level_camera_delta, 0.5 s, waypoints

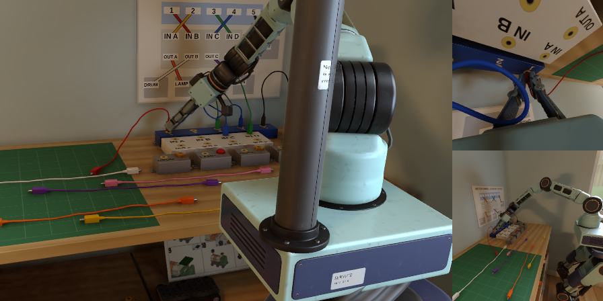R -125 440 1440, -63 73 28, -39 1 -92, 12. Base. Camera 501, 2 34 94, 100 -6 0

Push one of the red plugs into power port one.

R500515501499500499488 B500500500
